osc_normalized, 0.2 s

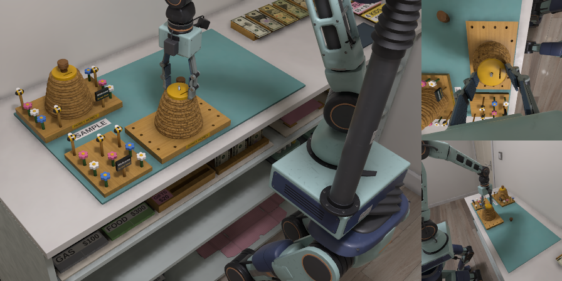R 455 151 163, 0 0 -100, -96 -27 0, 68. Base. Camera -430 917 1021, 52 -53 -67, -68 -73 5

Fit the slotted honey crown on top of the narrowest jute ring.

[0.000, 0.000, 0.000, 0.000, 0.000, 0.000, -0.15, 0.000, 0.000, 0.000]
